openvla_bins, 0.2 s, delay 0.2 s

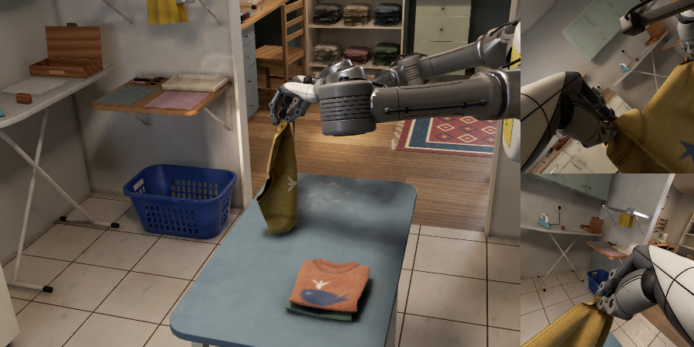R 83 -197 1840, -45 73 52, -31 -67 67, 0, tips 17 40 135, 26 54 136, 7 55 136, -11 51 132. L 55 -142 1605, -45 72 53, 71 64 -28, 0, tips 17 -41 134, 26 -54 136, 4 -53 135, -11 -51 131. Base. Camera 1703, -5 -90 -42

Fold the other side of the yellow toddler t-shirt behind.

146 142 132 126 130 126 0 128 128 128 128 128 128 128 128 128 128 128 128 147 142 131 126 131 125 0 128 128 128 128 128 128 128 128 128 128 128 128 128 128 128
